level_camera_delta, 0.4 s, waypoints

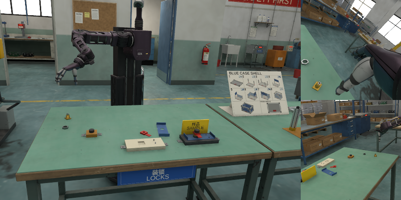R -438 303 1230, -12 95 -28, -73 -28 -62, 81, tips 13 -10 103, 18 89 104, 3 90 105, -11 90 102, -24 88 86. Base. Camera 504, 2 30 95, 100 -5 0

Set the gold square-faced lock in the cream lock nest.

R500570500t500500500i500500500m500500500r500500500l500500500
